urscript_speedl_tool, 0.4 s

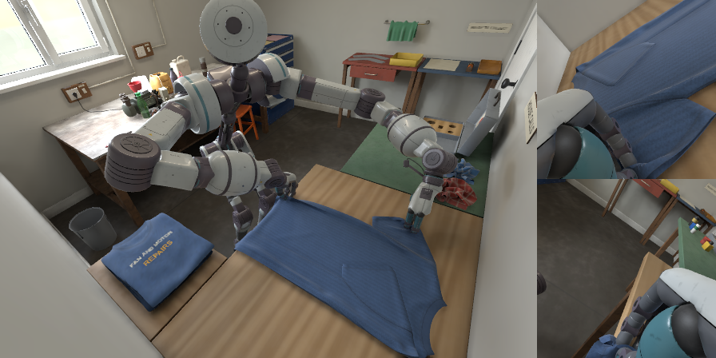R 17 778 821, 1 100 1, 58 -1 81, 1, tips 23 52 149, 30 72 153, 6 74 152. L 479 778 632, -2 100 -3, 52 4 86, 0, tips 23 -52 149, 29 -71 152, 6 -74 152. Base. Camera 797, -5 63 77, 100 8 0

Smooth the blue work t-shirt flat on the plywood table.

speedl(in_tool([0.001, -0.016, 0.001, 0.00, 0.00, 0.00]), a=5) # right
rq_move(255) # right
set_thumb([0.000, 0.011, -0.003]) # right
set_index([0.001, -0.007, 0.001]) # right
set_middle([0.000, -0.010, 0.000]) # right
speedl(in_tool([-0.001, -0.013, 0.000, 0.00, 0.00, 0.00]), a=5) # left
rq_move(255) # left
set_thumb([0.000, -0.017, -0.005]) # left
set_index([0.000, 0.011, -0.004]) # left
set_middle([0.001, 0.013, 0.000]) # left
set_base([0.000, 0.000, 0.000])
